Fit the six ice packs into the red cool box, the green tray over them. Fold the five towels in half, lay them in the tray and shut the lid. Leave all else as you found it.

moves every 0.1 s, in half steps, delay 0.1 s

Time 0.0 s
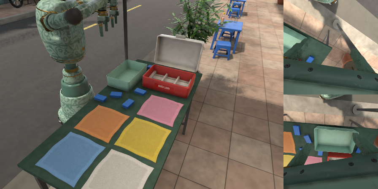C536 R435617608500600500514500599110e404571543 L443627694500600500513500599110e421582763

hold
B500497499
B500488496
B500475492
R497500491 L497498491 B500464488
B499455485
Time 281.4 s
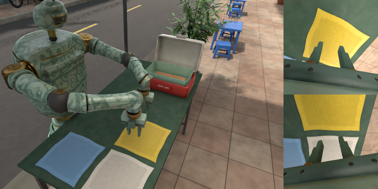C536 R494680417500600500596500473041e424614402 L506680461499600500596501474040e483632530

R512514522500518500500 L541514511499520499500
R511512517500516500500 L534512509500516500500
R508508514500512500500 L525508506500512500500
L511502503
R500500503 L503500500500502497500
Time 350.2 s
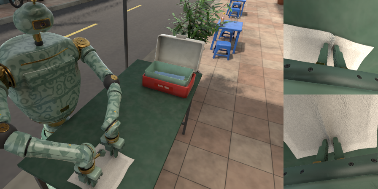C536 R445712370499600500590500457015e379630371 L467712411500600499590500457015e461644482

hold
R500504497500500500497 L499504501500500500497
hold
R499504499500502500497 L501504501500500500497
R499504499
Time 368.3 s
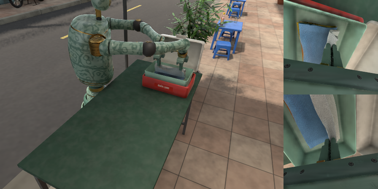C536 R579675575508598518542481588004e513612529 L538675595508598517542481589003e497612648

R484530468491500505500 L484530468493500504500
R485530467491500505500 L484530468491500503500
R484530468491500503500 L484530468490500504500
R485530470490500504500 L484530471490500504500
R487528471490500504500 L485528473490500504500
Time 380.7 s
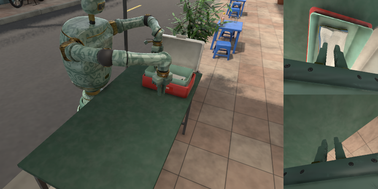C536 R530662478500600500582499557019e458601472 L532662587500600500543500590018e516604659

L502498528500494500500 B499498487
L501498524 B500498489
L501500521501496501500 B500498490
L500500517 B500498491
L501498516500496500500 B499499493
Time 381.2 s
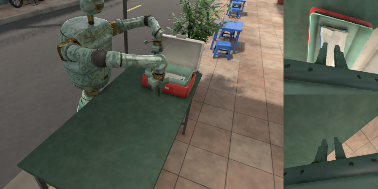C536 R524662471500600500585499553019e452601469 L532662587500600500543500590018e517605658

L500498511 B499499495
L498500510 B500499496
L500500506 B500499497
hold
L499498501
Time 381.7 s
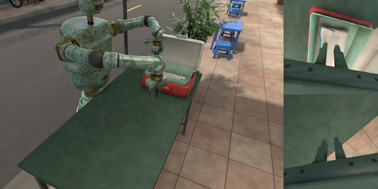C536 R522662468500600500586499551019e449601468 L532662587500600500544500590018e517605658

hold
hold
hold
R482504501500500500518 L503480506499500496518
R462508500500502500500 L508460512497502494500
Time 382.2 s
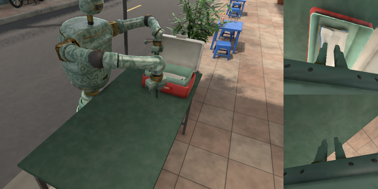C536 R521662468500600500586500551019e449601468 L532662587500600500544500590018e517605658

R445510500 L511444514495502491500
R435514498500504500500 L515434516495502489500
R428518499 L518426519493502487500
R422520499501504501500 L519420520493502487500
R421520501501504501500 L519418523493504487500
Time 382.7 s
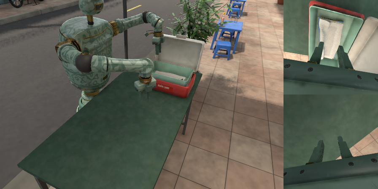C536 R505666468501600500587499549037e437600456 L536645591510599494545501589036e513600664

R421520501 L522420526495504486500
R421520498500504503500 L527424532493502484500
R422520499 L531430539492502486500
R422520499500504500500 L537438545492504486500
R422522499500506500500 L542446551492504486500
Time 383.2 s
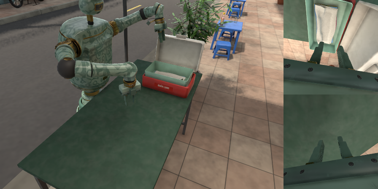C536 R485672468500600500589500546037e419602447 L543625600522597487548501588036e508595671

R422522499501506501500 L547454555492504486500
R422522499500506503500 L548460559493504484500
R424524501500506503500 L549466561492502486500
R424526501501506501500 L552470561489500486500
R425526499500506500500 L555480561486498488500
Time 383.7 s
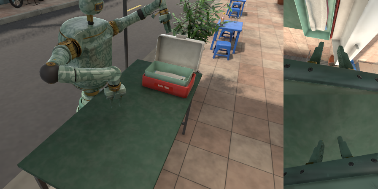C536 R464678468500600500591500541037e401606442 L556614615534592478551501586036e502598679

R426524501500508500500 L554488559485496493500
R432522501500508500500 L548496554485494495500
R439520500500506503500 L544502546483492497500
R446518501500504503500 L540506539484492498500
R455516502500504500500 L534506533486492497500
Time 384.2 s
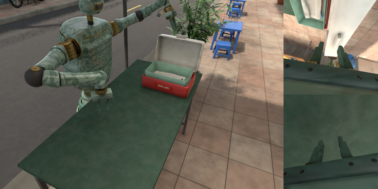C536 R446684468500600500593500536037e383611442 L570612629540586467547512587036e499602684

R463512499500504500500 L526506528487494498500
R470510501 L521504522492496500500
R484506501 L511504512
R494502500
L500498500
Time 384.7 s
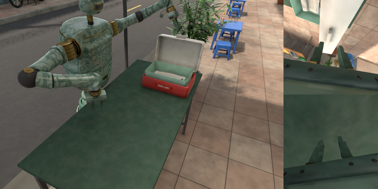C536 R439687468500600500594500534037e374614443 L575614634541583462544518588036e497604685

L500498500499500499500
hold
hold
L507512493
L516526485
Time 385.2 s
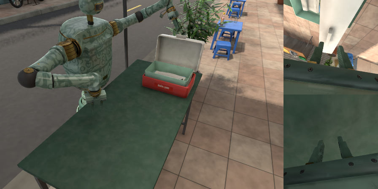C536 R439687468500600500594500534037e374614443 L576614634542582462544518588036e497605686

L520534481
L520534481
L515532483
L512528486
L510522490
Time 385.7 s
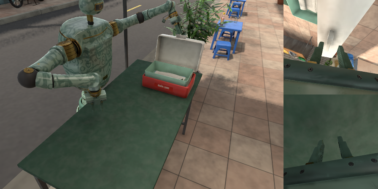C536 R439687468500600500594500534037e374614443 L581623630542582462544518588036e500606684

L507516493
L504510496
hold
hold
hold
L497498497
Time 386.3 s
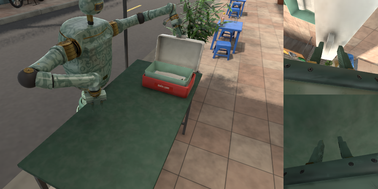C536 R439687468500600500594500534037e374614443 L582626628542582462544518588036e500607683

L494500494
L495500491501500499500
L496500493
L496500496
hold
